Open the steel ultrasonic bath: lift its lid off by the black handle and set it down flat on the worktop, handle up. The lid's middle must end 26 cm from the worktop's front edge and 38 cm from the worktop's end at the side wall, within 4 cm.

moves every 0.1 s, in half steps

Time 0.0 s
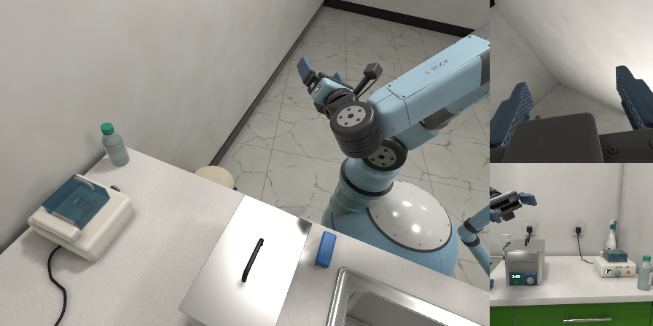C550 R547598409488507599409459492094e647543386

R500498500
R498498496496500500500
R498500490492498501500
R495502483483494501500
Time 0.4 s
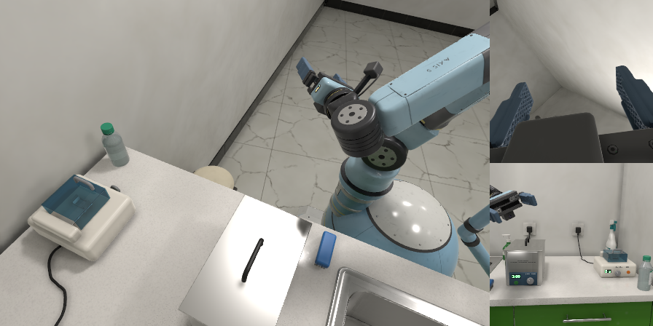C550 R547598408487511598409458493094e648543386

R491506474474492500500
R488508466468492501500
R486510462464492502500
R485508461464492502500
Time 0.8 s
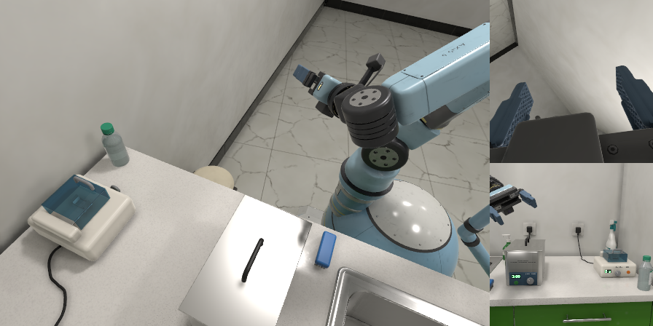C550 R544600401481534592410456498094e651543388

R484508459464492502500
R484510459461492501500
R485510456461492501500
R485508454461492501500
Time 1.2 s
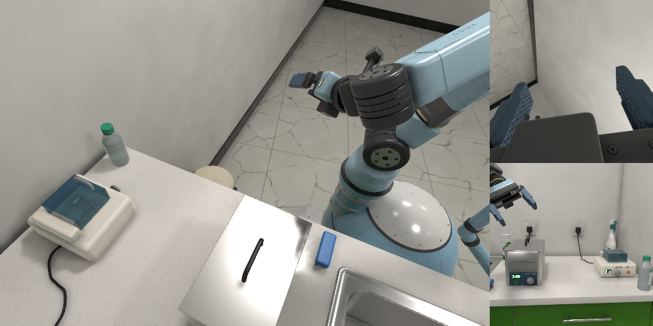C550 R541603392475557578411455505094e653543392

R485508454463492501500
R486508454463494501500
R486510452461494501500
R485510450461494501500
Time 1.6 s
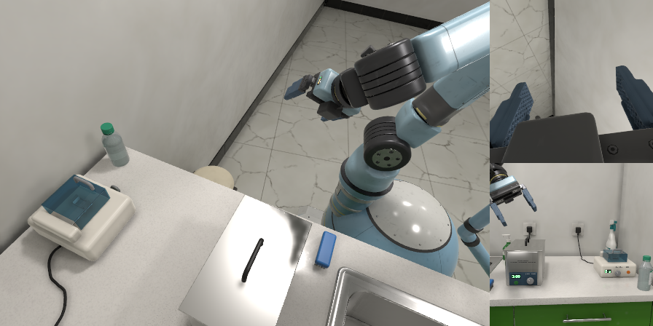C550 R537605382471576558411456513094e653542395

R484508448462496499500
R484508448462496499500
R483508446461496500500
R484508444461496500500
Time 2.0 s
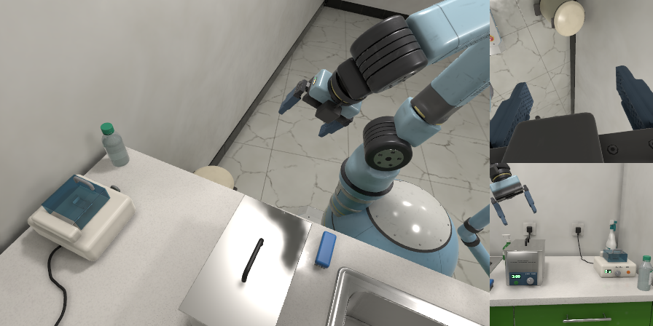C550 R534607370470589534410461522094e651541399

R482510444462496499500
R482510443462498499500
R483510440462498497500
R481510436462498497500
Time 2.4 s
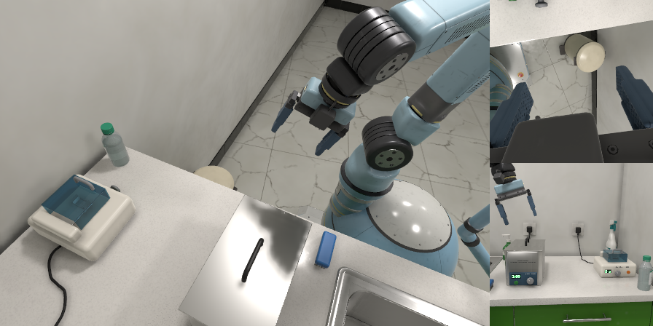C550 R530610358471595508409470530094e646540402

R481510436462498497500
R480512433461498495500
R478514429461500495500
R476516423463502494500
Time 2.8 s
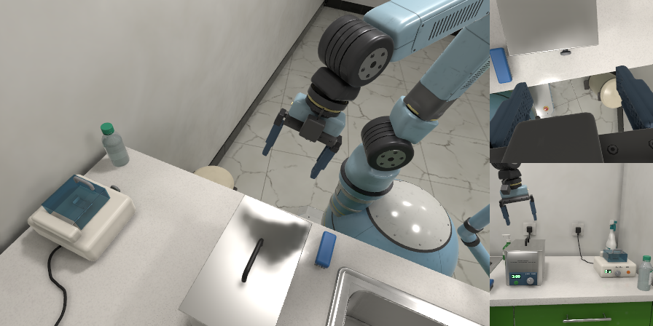C550 R525613343474595481409482537094e638538405

R476518419462502493500
R473524413464502492500
R470528411468504492500
R473526422475506493500
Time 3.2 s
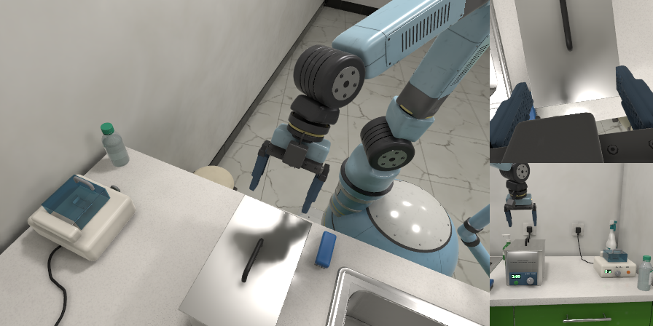C550 R518618325478589460409497542094e624537406

R481520445485506496500
R493510468
R497504488497500499500
hold
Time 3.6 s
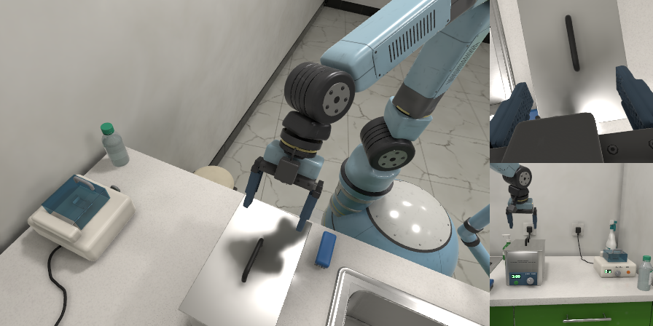C550 R516620320479587456410500544094e616537406

R500498500
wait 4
R502496499
hold
hold
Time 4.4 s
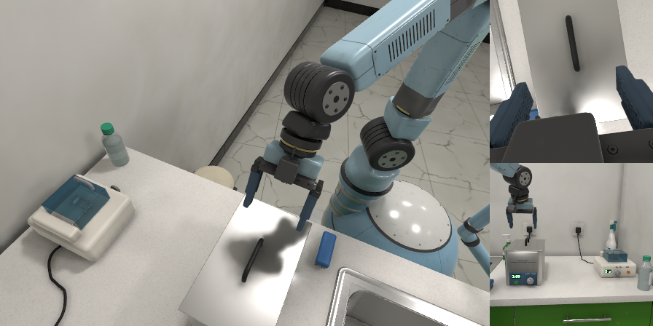C550 R517620320479587456410500544094e616537406

hold
R496508491500500500460
R486522478500500500460
R474542461500500500460
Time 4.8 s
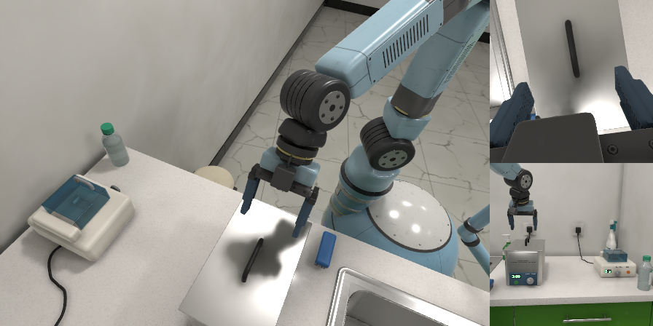C550 R514623316479587456410500544087e613537406

R470556450500498500460
R471562449500498500460
R478558455500500500460
R486544467500500500463
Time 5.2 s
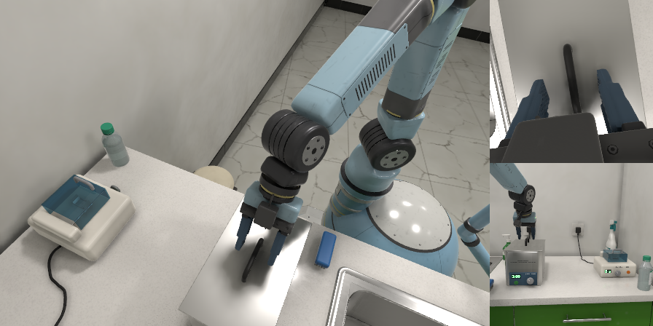C550 R509636306480588456410500543051e595539404

R489530481
R497514493
hold
hold
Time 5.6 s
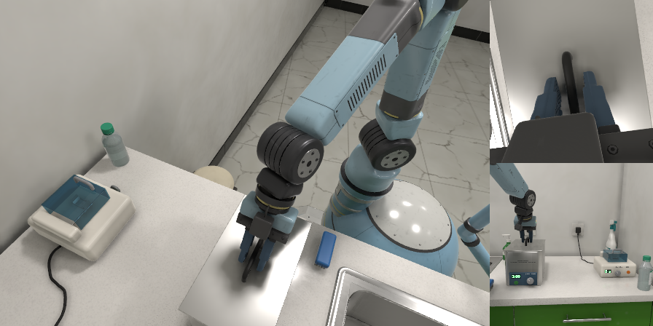C550 R508640305480587456410500543028e590541403

R500496500498500501472
hold
hold
R502498499
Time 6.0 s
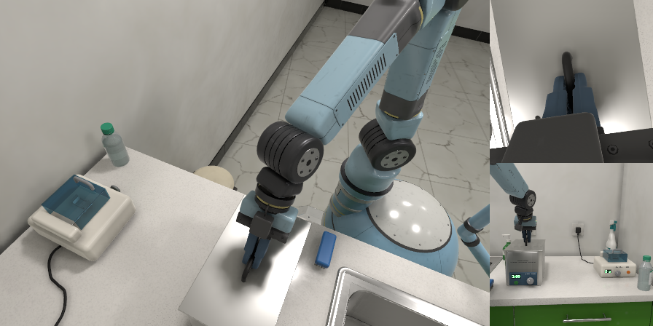C550 R508639305479587455410501543009e590541403

R502496499
R502482499
R502464499
R500454500
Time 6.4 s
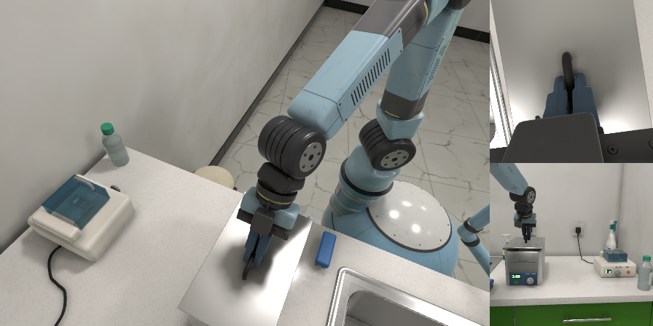C550 R508635305479587455410501543009e592540403

R500456500
R502470499
hold
hold
hold
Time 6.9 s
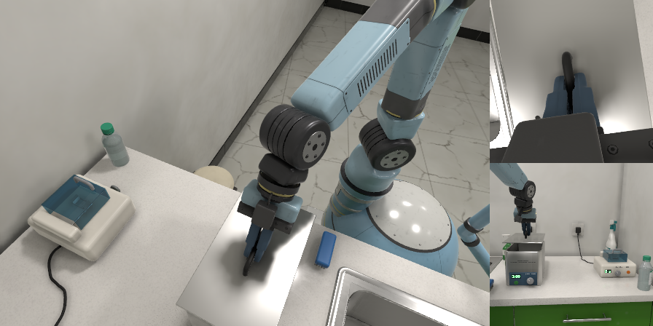C550 R508631305479587455410501543009e594540404

hold
R486496504
R467494510
R443492518
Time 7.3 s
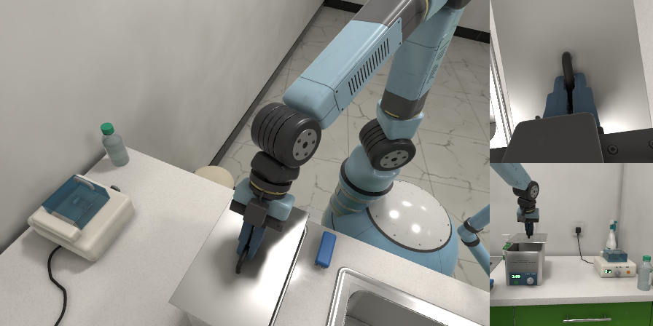C550 R503630306480587455410501543009e592540404

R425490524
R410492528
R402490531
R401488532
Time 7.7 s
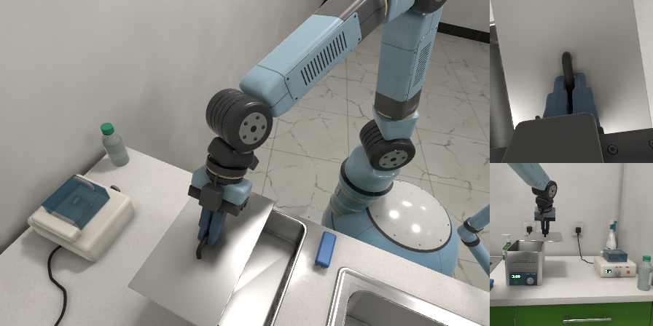C550 R484629312480587455410501543009e580543405

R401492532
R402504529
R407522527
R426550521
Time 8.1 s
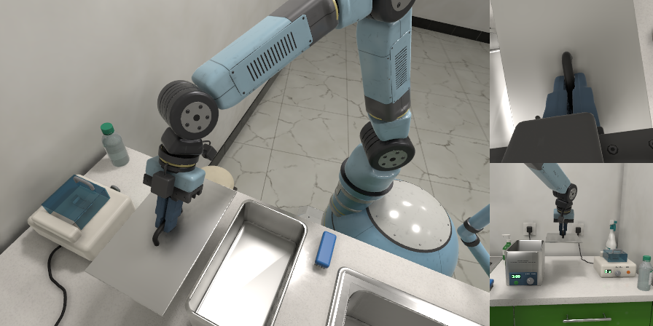C550 R464632319480587455410501543009e565549406

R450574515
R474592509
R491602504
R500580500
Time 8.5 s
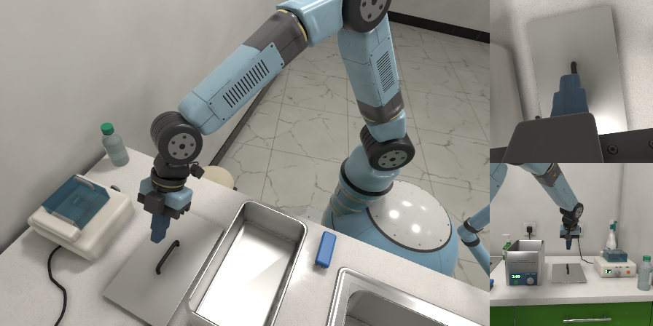C550 R458652320480587455410501543000e553556407

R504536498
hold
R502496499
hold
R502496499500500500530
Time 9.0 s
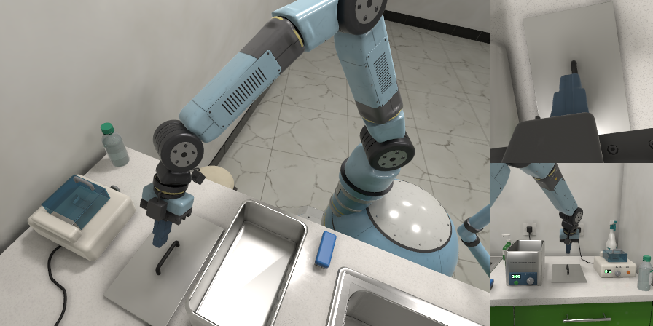C550 R459655320479587455410501543000e552557407

R502496499
hold
hold
hold
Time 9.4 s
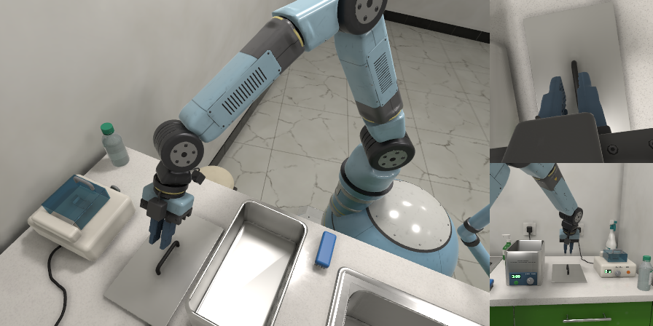C550 R459655320479587455410501543022e552557407

hold
hold
hold
R503502501
R504516505
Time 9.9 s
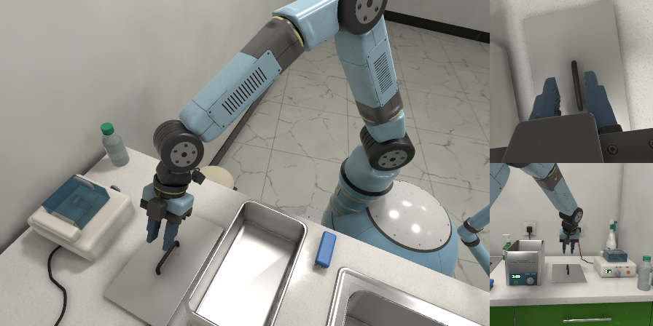C550 R459655320479587455410501543030e552557407

R504536509
R506560513500502500500
R505576511
R501576502
